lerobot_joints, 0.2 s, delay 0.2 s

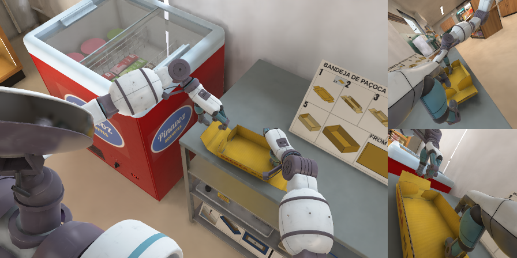R joints 48 40 -32 93 65 -34 -24, 794 -194 31, 34 26 -91, 70 57 42, 48, tips 20 10 143, 22 102 152, 9 55 93. L joints 71 25 -47 74 95 -73 -68, 761 15 69, -2 -27 -96, 7 96 -27, 25, tips 24 -27 133, 25 -90 135, 9 -54 93. Torso joints 468. Base. Camera 7 -383 1122, 52 34 -78, 50 -86 -4
{"right_j1.pos": 47.9, "right_j2.pos": 39.8, "right_j3.pos": -31.5, "right_j4.pos": 93.0, "right_j5.pos": 65.5, "right_j6.pos": -34.5, "right_j7.pos": -23.6, "right_grip.pos": 40, "right_thumb_x.pos": 19.5, "right_thumb_y.pos": 10.3, "right_thumb_z.pos": 143.0, "right_index_x.pos": 21.8, "right_index_y.pos": 102.2, "right_index_z.pos": 151.6, "right_middle_x.pos": 8.5, "right_middle_y.pos": 54.5, "right_middle_z.pos": 93.3, "left_j1.pos": 71.3, "left_j2.pos": 25.0, "left_j3.pos": -46.6, "left_j4.pos": 73.9, "left_j5.pos": 95.1, "left_j6.pos": -73.2, "left_j7.pos": -67.7, "left_grip.pos": 21, "left_thumb_x.pos": 23.6, "left_thumb_y.pos": -26.8, "left_thumb_z.pos": 133.3, "left_index_x.pos": 24.8, "left_index_y.pos": -90.0, "left_index_z.pos": 135.3, "left_middle_x.pos": 8.9, "left_middle_y.pos": -54.1, "left_middle_z.pos": 93.0, "t1.pos": 468.2, "forward.pos": 0.0, "left.pos": 0.0, "turn_left.pos": 0.0}

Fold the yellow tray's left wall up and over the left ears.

{"right_j1.pos": 47.2, "right_j2.pos": 39.3, "right_j3.pos": -31.7, "right_j4.pos": 92.0, "right_j5.pos": 66.9, "right_j6.pos": -32.9, "right_j7.pos": -25.3, "right_grip.pos": 49, "right_thumb_x.pos": 24.2, "right_thumb_y.pos": -0.8, "right_thumb_z.pos": 144.1, "right_index_x.pos": 20.8, "right_index_y.pos": 101.4, "right_index_z.pos": 150.6, "right_middle_x.pos": 8.2, "right_middle_y.pos": 54.5, "right_middle_z.pos": 93.0, "left_j1.pos": 71.7, "left_j2.pos": 29.2, "left_j3.pos": -45.3, "left_j4.pos": 73.2, "left_j5.pos": 97.9, "left_j6.pos": -76.2, "left_j7.pos": -70.8, "left_grip.pos": 21, "left_thumb_x.pos": 24.0, "left_thumb_y.pos": -26.9, "left_thumb_z.pos": 133.0, "left_index_x.pos": 24.8, "left_index_y.pos": -90.1, "left_index_z.pos": 135.4, "left_middle_x.pos": 8.9, "left_middle_y.pos": -54.2, "left_middle_z.pos": 93.1, "t1.pos": 468.0, "forward.pos": 0.0, "left.pos": 0.0, "turn_left.pos": 0.0}
